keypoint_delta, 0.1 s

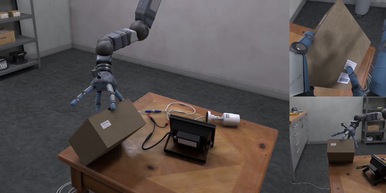R -131 510 903, 6 73 -68, -51 61 60, 119, tips 0 -80 149, 115 0 129, -7 55 153, -115 0 129. Camera 678, 2 44 90, 100 -4 0

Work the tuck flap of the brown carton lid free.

R502505501506496496497506507t500506502i501500500m503517498r499500500
